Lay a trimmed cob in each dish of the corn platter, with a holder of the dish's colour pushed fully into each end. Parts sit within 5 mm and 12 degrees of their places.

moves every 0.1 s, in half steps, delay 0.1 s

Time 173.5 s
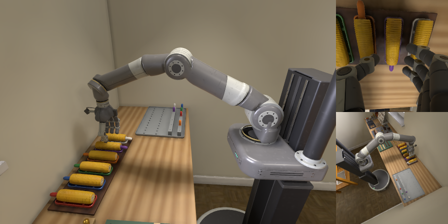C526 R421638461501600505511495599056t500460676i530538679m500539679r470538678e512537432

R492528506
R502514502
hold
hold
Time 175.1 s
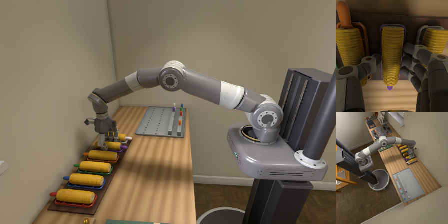C526 R418654463501600505511495599044t500465676i530531679m500532678r470531678e507550434

Rt500501500i500498500m500498500r500499500
R500500496t500505499i500497499m500498499r500498499
Rt500508498i500495499m500497499r500495499
Rt500511497i500494498m500495498r500493498
R500498498i500493498
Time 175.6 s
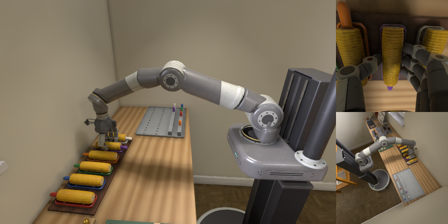C526 R418654463500600506511494599040t500467676i530530679m500530678r470530678e507549434

R500490498m500494498r500493498
R500480500
R500466502m500495499
R500456502
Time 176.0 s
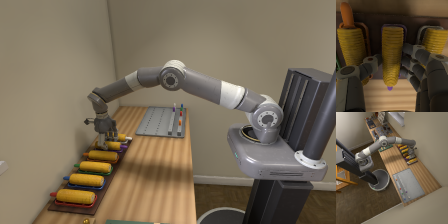C526 R418652462500600505511495599039t500468676i530529678m500529678r470529678e507548433

R502452502500498500500
R502452500500494500500
R502462500500484500500
R502474500500470500500
